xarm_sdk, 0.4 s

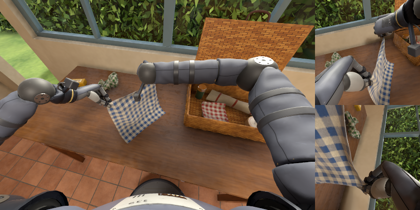R 623 30 263, 55 -45 -70, 63 77 0, 0, tips 15 41 124, 21 51 126, 4 49 126, -12 47 122, -28 49 109. L 444 208 263, -7 -46 -88, -99 15 0, 0, tips 15 -42 125, 21 -52 126, 3 -48 126, -13 -47 122, -28 -49 109. Base. Head 0 52. Camera 126 0 663, 62 0 -79, 0 -100 0
right.set_servo_cartesian([623.1, 30.4, 262.6, 179.8, 45.3, 140.6])
right.set_gripper_position(0)
right.move_thumb(14.6, 41.5, 124.3)
right.move_index(21.2, 50.7, 125.8)
right.move_middle(4.4, 48.6, 126.4)
right.move_ring(-12.3, 47.4, 121.9)
right.move_little(-27.7, 49.3, 109.2)
left.set_servo_cartesian([443.7, 208.4, 263.1, 180.0, -28.0, -98.4])
left.set_gripper_position(0)
left.move_thumb(14.7, -42.2, 125.4)
left.move_index(21.4, -51.8, 126.1)
left.move_middle(2.9, -47.8, 125.7)
left.move_ring(-12.5, -47.0, 121.9)
left.move_little(-28.0, -48.7, 109.3)
base.move(0.0, 0.0, 0.0)
head.move(0.1, 52.0)

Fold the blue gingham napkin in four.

right.set_servo_cartesian([623.1, 30.3, 262.6, 179.9, 45.3, 140.6])
right.move_thumb(16.8, 60.1, 117.5)
right.move_index(20.3, 39.2, 121.6)
right.move_middle(4.6, 42.2, 122.9)
right.move_ring(-12.3, 47.3, 121.9)
left.set_servo_cartesian([443.5, 208.3, 263.2, 179.9, -28.0, -98.4])
left.move_thumb(16.9, -64.0, 117.0)
left.move_index(19.7, -37.7, 120.8)
left.move_middle(4.0, -42.7, 123.2)
left.move_ring(-12.6, -46.9, 121.9)
left.move_little(-27.8, -49.4, 109.3)
